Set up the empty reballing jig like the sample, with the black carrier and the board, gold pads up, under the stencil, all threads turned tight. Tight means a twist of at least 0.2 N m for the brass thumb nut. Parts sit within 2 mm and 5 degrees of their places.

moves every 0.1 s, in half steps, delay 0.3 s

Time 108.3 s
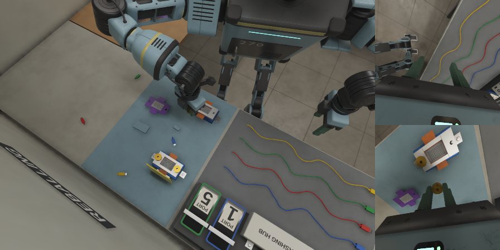C565 R507680349499600500571500430025e446605388 L613666326500600500469500405064e689621336

R543526508500492500500
R520530503
R506522500
R500512500
hold
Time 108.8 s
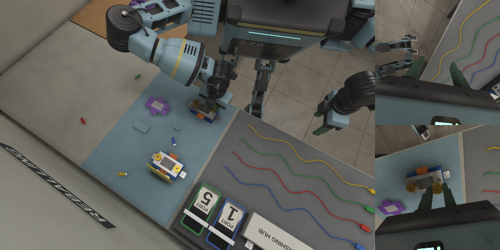C565 R525685352499600500583500445025e457606374 L614666326500600500469500405064e689621336

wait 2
R500500500
R502504499
R502506499
R501508497
R501508497
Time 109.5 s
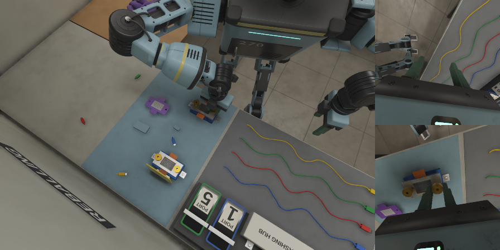C565 R526688352500600500583500444025e457607373 L614666326500600500469500405064e689621336

R502508499
R502508499498500501500
R500506500
hold
R498502501
